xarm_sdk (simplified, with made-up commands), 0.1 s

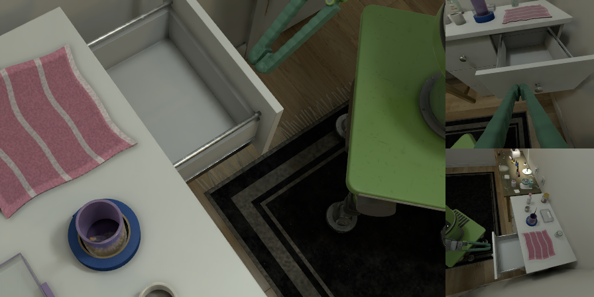R 535 105 731, 49 50 -71, 71 -70 0, 0. Camera 592 750 1755, -1 -40 -92, -98 -17 8
arm.set_servo_cartesian([535.1, 104.6, 731.2, -179.8, -44.5, 45.1])
arm.set_gripper_position(0)

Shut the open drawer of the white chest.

arm.set_servo_cartesian([550.0, 114.3, 711.1, -180.2, -44.1, 45.2])
